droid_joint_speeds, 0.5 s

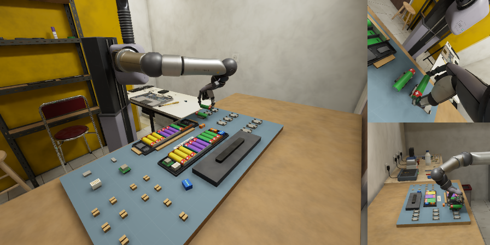R joints 91 52 83 72 -56 -103 -119, 465 -242 71, 0 0 -100, -77 63 0, 42, tips 13 2 105, 13 74 106, 5 37 53, -9 36 47. Torso joints 755. Base. Camera 420 -1004 350, -8 90 -44, 100 7 -4

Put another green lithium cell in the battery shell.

[0.03, 0.64, 0.01, 0.34, -0.14, -0.18, -0.24, 0.68, 0.000, 0.000, 0.000, 0.000, 0.000, 0.000, 0.000, 0.000, 0.000, 0.000, 0.000, 0.000, 0.000, 0.000, 0.000, 0.000]
